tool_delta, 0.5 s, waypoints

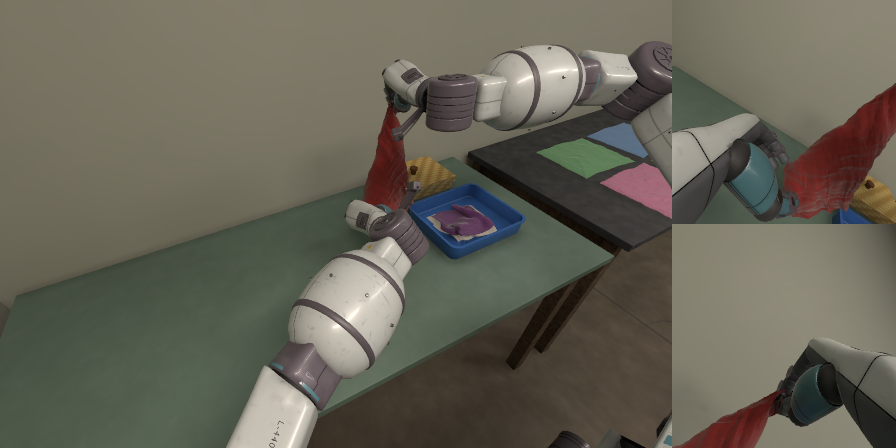R 134 292 798, 5 67 74, -40 -67 62, 0, tips 22 50 153, 31 65 156, 6 56 152. L 82 518 638, 40 59 70, 89 -5 -46, 45, tips 21 -25 154, 30 -90 154, 6 -91 154. Base. Camera 773, -4 65 76, 100 5 0

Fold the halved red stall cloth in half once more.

R500500501500499501500t503525489i498479491m500495498 L501503502502501499499t500500500i500501500m500501500 B500500500
